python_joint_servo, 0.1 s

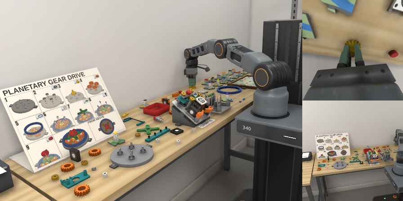R joints 115 67 39 0 74 -47, -209 -575 31, 0 0 -100, 92 38 0, 12. Torso joints 475. Base. Camera 1277 414 482, -71 -64 -29, -65 75 -7
arm.servo_j([2.007, 1.173, 0.680, -0.003, 1.291, -0.826])
arm.gripper.move(0.012)
torso.move(0.475)
base.move(0.000, 0.000, 0.000)

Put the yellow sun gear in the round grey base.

arm.servo_j([2.008, 1.169, 0.678, -0.003, 1.297, -0.826])
arm.gripper.move(0.000)
